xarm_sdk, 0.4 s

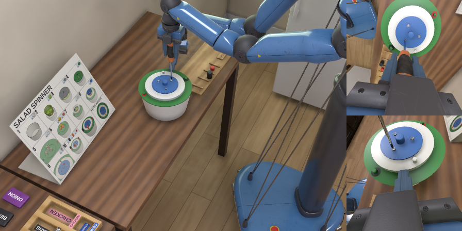R 558 -257 132, 26 78 -57, 95 -32 1, 0. L 566 -176 281, -1 1 -100, 91 -42 -1, 30. Base. Camera 651 1219 1458, -5 -67 -74, -100 6 0
right.set_servo_cartesian([558.4, -256.8, 132.1, 179.4, -55.3, 72.0])
right.set_gripper_position(0)
left.set_servo_cartesian([566.2, -176.2, 280.9, -179.5, -0.4, 65.3])
left.set_gripper_position(269)
base.move(0.0, 0.0, 0.0)

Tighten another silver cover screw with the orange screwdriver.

right.set_servo_cartesian([558.7, -256.5, 126.8, 179.8, -54.9, 71.6])
right.set_gripper_position(2)
left.set_servo_cartesian([567.5, -176.2, 272.2, -179.7, -0.4, 47.0])
left.set_gripper_position(3)
base.move(-0.1, 0.1, 0.0)
